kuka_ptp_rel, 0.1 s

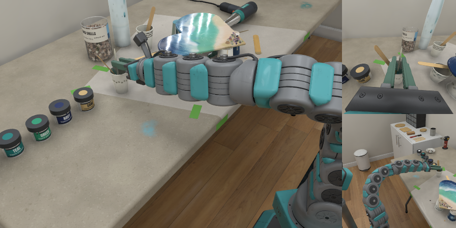R joints 26 1 -17 25 -38 9 -98, 613 -292 855, 53 -80 -27, -84 -54 -5, 15. Torso joints 168. Camera 553 537 1328, -8 -77 -63, -99 12 -3

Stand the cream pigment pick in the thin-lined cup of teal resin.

PTP_REL {A1 -1.40, A2 -0.39, A3 0.20, A4 0.13, A5 0.08, A6 0.42, A7 -0.51}
GRIP(32.6)
